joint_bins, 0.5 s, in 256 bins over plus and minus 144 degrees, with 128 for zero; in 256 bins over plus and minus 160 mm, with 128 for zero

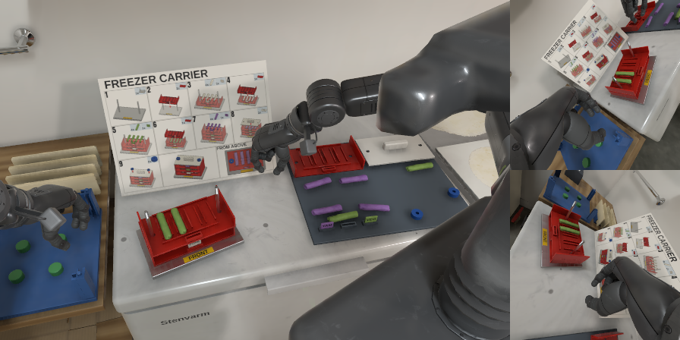R joints 97 48 -107 105 76 -42 18, 500 -145 144, 5 -5 -100, 71 71 0, 9, tips 15 30 124, 16 65 126, 6 43 74, -10 40 66, -21 39 59. L joints 99 62 -102 93 107 -51 -22, 514 282 192, 0 -1 -100, -68 73 0, 31, tips 15 -24 124, 23 -70 125, 6 -70 125, -10 -40 66, -21 -39 60. Torso joints 355. Base. Camera -43 246 782, 61 -39 -69, -54 -84 0

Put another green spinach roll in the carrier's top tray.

126 143 127 136 116 125 140 29 128 128 128 128 128 128 128 128 128 128 128 128 128 128 128 128 128 128 128 128 128 128 84 128 128 128 128 128 128 128 128 128 128 128 128 128 128 128 128 128 128 128
